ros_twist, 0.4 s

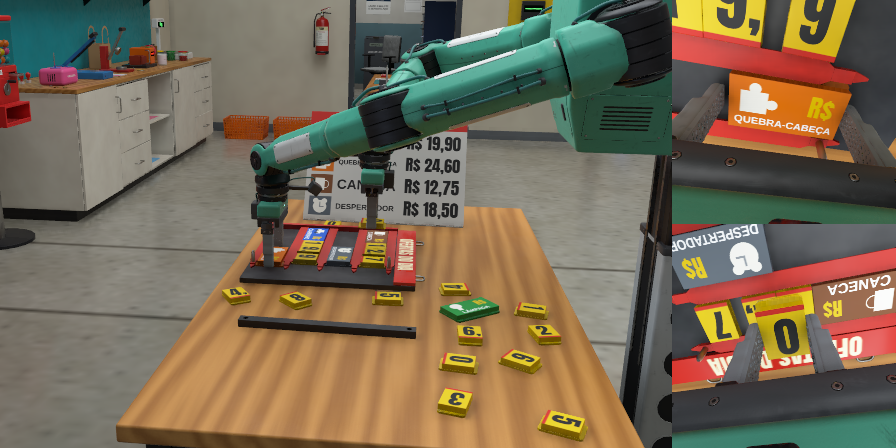R 505 -103 951, 1 -1 -100, 3 -100 1, 39. L 711 -22 889, -1 0 -100, -3 100 0, 105. Base. Camera 376 1486 1403, 13 -95 -28, -99 -14 1

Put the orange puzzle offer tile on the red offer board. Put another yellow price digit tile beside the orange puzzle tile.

right_twist: {linear: {x: 0.000, y: -0.001, z: 0.000}, angular: {x: 0.00, y: 0.00, z: 0.00}}
right_gripper: {position: 0.029}
left_twist: {linear: {x: -0.010, y: -0.021, z: 0.087}, angular: {x: 0.01, y: -0.01, z: 0.06}}
left_gripper: {position: 0.105}
cmd_vel: {linear: {x: 0.000, y: 0.000}, angular: {z: 0.000}}
